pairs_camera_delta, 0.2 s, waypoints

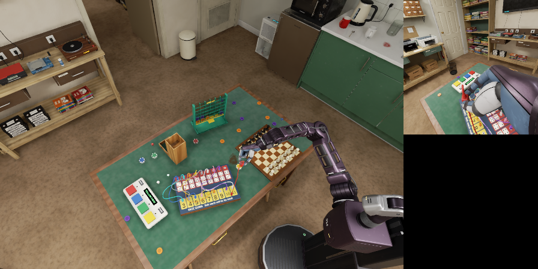R 198 138 1114, -32 93 17, -90 -35 25, 1, tips 11 28 104, 16 47 105, 6 38 53, -8 36 47, -18 35 42. Base. Camera 1472, 0 -59 -81

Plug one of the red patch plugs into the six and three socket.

position x=-4 y=-3 z=+12 grip=-1 thumb thumb_x=+3 thumb_y=+13 thumb_z=-4 index index_x=+1 index_y=-14 index_z=-6 middle middle_x=+0 middle_y=-1 middle_z=+0 ring ring_x=+0 ring_y=+0 ring_z=+0 little little_x=+0 little_y=+0 little_z=+0 | base forward=+0 left=+0 turn_left=+0.0
